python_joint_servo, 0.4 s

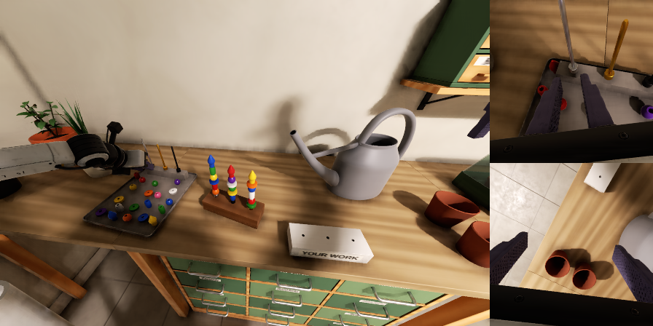R joints 155 54 -125 84 -58 115 -85, 392 -387 327, 0 0 -100, 94 34 0, 128. L joints 111 68 -122 100 -124 48 62, 620 443 68, 69 17 -71, 23 -97 0, 28. Torso joints 306. Base. Head 6 35. Camera 158 9 442, 81 9 -57, 10 -99 0
right.servo_j([2.705, 0.951, -2.180, 1.459, -1.011, 2.004, -1.481])
right.gripper.move(0.128)
left.servo_j([1.944, 1.188, -2.134, 1.738, -2.166, 0.833, 1.082])
left.gripper.move(0.028)
torso.move(0.306)
base.move(0.000, 0.000, 0.000)
head.move(0.104, 0.611)

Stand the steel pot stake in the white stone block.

left.servo_j([1.899, 1.091, -2.127, 1.592, -2.110, 0.772, 1.048])
